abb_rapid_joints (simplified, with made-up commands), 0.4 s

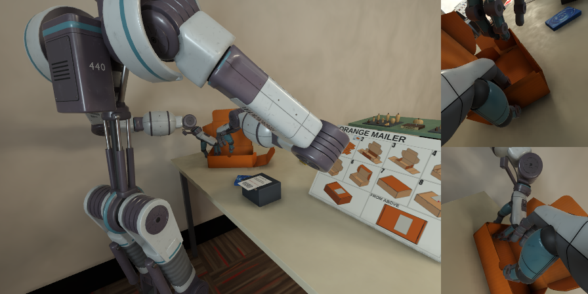R joints 35 41 -55 116 41 -43 -8, 565 -7 128, 33 14 -93, 40 88 27, 54, tips 21 21 153, 30 96 155, 6 96 154. L joints 43 43 -58 94 73 -52 -36, 611 132 30, 2 1 -100, -35 94 1, 3, tips 22 -48 151, 29 -72 154, 7 -72 153. Torso joints 571. Base. Camera -433 -581 481, 82 50 -29, 50 -86 -9
T_ROB_R: MoveAbsJ [35.4,41.5,-54.5,115.7,40.6,-42.6,-8.3], v10, fine, tool0;
T_ROB_R: g_MoveTo 54.4;
T_ROB_R: Set_thumb [21.4,20.8,153.2];
T_ROB_R: Set_index [30.3,95.6,154.7];
T_ROB_R: Set_middle [6.1,95.6,154.3];
T_ROB_L: MoveAbsJ [43.3,42.8,-57.8,93.6,72.9,-52.2,-35.6], v10, fine, tool0;
T_ROB_L: g_MoveTo 3.3;
T_ROB_L: Set_thumb [21.8,-48.4,150.8];
T_ROB_L: Set_index [29.0,-71.8,154.0];
T_ROB_L: Set_middle [6.7,-72.4,152.8];
Set_torso [571.0];
Set_base [0.0,0.0,0.0];

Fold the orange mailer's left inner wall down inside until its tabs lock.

T_ROB_R: MoveAbsJ [22.9,32.5,-47.1,120.2,19.5,-50.3,11.3], v150, fine, tool0;
T_ROB_R: g_MoveTo 55.1;
T_ROB_R: Set_thumb [21.6,20.4,153.2];
T_ROB_R: Set_middle [6.1,95.3,154.3];
T_ROB_L: MoveAbsJ [43.2,42.8,-57.9,93.6,72.8,-52.1,-35.6], v10, fine, tool0;
T_ROB_L: g_MoveTo 0.0;
T_ROB_L: Set_thumb [25.2,-68.5,143.2];
T_ROB_L: Set_index [28.8,-53.1,146.3];
T_ROB_L: Set_middle [7.0,-60.6,146.9];
